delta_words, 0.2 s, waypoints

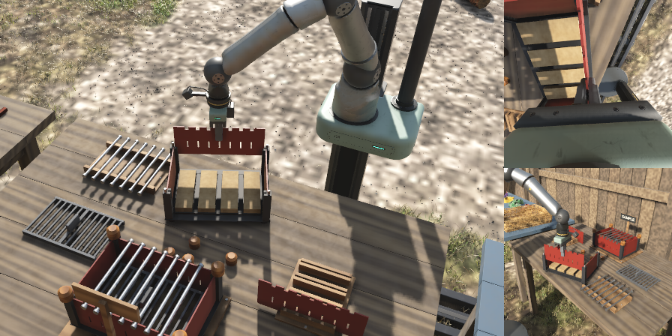R -65 1020 1230, 0 100 0, -1 0 100, 3. Base. Camera 1189, 2 68 73, 100 -3 0

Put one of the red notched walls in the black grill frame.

R down 30 cw 1 close 3 B500500500
